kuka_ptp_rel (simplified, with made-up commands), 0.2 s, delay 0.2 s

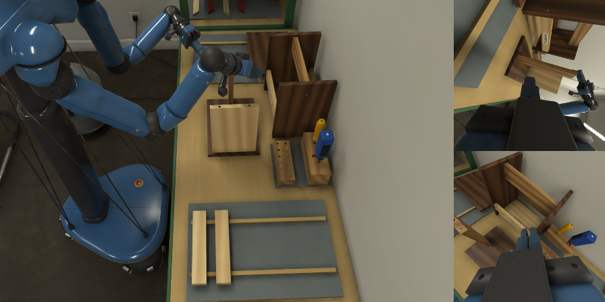R joints -15 33 112 13 -95 -36, 654 -9 334, 66 41 -63, 71 -61 35, 6. L joints 47 2 106 73 -104 15, 458 319 144, 59 -73 -35, 22 -27 94, 0. Torso joints 715. Base. Camera 527 -1026 1278, 1 59 -80, 100 -2 0

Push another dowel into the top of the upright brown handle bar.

R: PTP_REL {A1 -6.38, A2 -0.13, A3 -0.02, A4 -3.96, A5 0.17, A6 10.01}
R: GRIP(0.0)
